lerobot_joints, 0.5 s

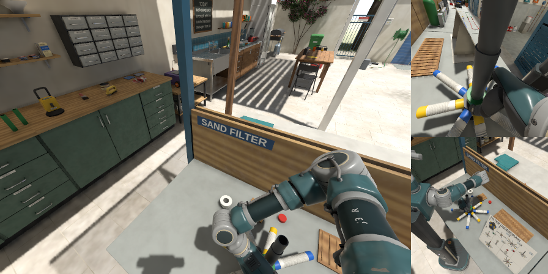R joints 79 37 -127 117 86 -94 -104, 274 -232 121, 15 -45 -88, -95 -32 1, 51, tips 15 11 124, 24 77 125, 6 77 125, -10 40 66, -21 39 59. Torso joints 894. Base. Camera 139 -16 769, 79 -11 -61, -14 -99 0
{"j1.pos": 78.9, "j2.pos": 37.3, "j3.pos": -127.3, "j4.pos": 117.1, "j5.pos": 86.1, "j6.pos": -94.0, "j7.pos": -104.2, "grip.pos": 53, "thumb_x.pos": 15.0, "thumb_y.pos": 11.3, "thumb_z.pos": 124.3, "index_x.pos": 23.9, "index_y.pos": 77.0, "index_z.pos": 125.3, "middle_x.pos": 6.2, "middle_y.pos": 77.0, "middle_z.pos": 125.3, "ring_x.pos": -9.7, "ring_y.pos": 40.5, "ring_z.pos": 65.9, "little_x.pos": -21.5, "little_y.pos": 38.9, "little_z.pos": 59.4, "t1.pos": 893.7, "forward.pos": 0.0, "left.pos": 0.0, "turn_left.pos": 0.0}

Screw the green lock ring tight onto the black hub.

{"j1.pos": 76.7, "j2.pos": 49.3, "j3.pos": -118.5, "j4.pos": 104.7, "j5.pos": 106.9, "j6.pos": -84.9, "j7.pos": -92.5, "grip.pos": 35, "thumb_x.pos": 16.6, "thumb_y.pos": 27.9, "thumb_z.pos": 122.2, "index_x.pos": 22.8, "index_y.pos": 69.6, "index_z.pos": 124.2, "middle_x.pos": 6.3, "middle_y.pos": 69.7, "middle_z.pos": 123.4, "ring_x.pos": -9.7, "ring_y.pos": 40.5, "ring_z.pos": 62.9, "little_x.pos": -20.5, "little_y.pos": 38.9, "little_z.pos": 56.4, "t1.pos": 892.5, "forward.pos": -0.1, "left.pos": -0.1, "turn_left.pos": 0.0}
